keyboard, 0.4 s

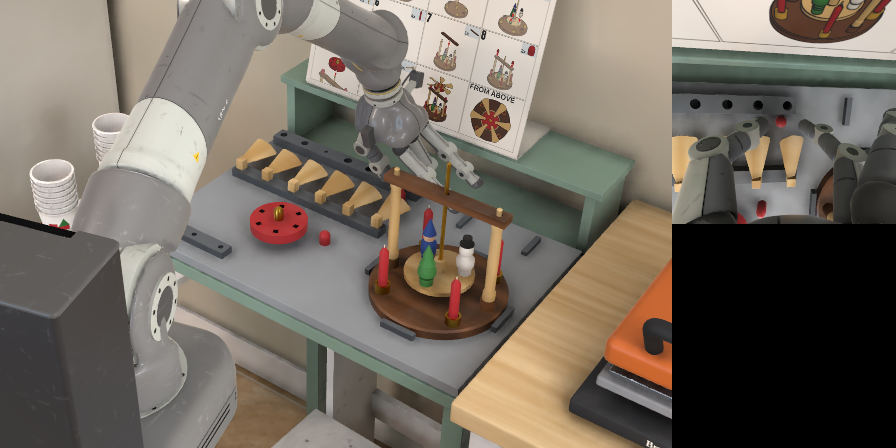R 124 1024 1532, 21 96 16, 80 -7 -60, 39, tips 0 -33 175, 30 125 157, 0 30 178, -30 123 158. Camera 1095, 1 59 81, 100 -2 0

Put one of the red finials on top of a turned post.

> f2 w1 e1
